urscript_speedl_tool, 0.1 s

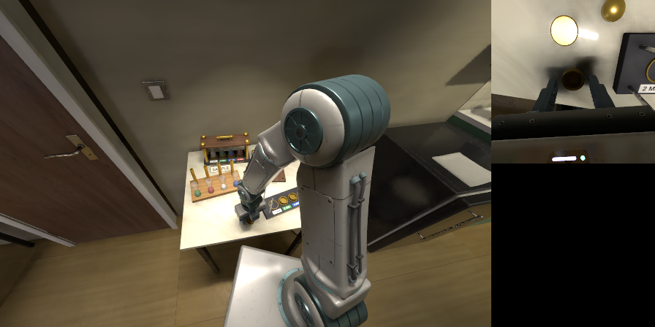R 19 664 289, 1 100 -1, 89 0 45, 48. Base. Head 13 48. Camera 693, 0 74 67, 100 0 0

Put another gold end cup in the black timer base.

speedl(in_tool([0.002, 0.005, 0.023, 0.00, 0.00, 0.00]), a=5)
rq_move(144)
set_base([0.000, 0.000, 0.00])
set_head([0.00, 0.00])
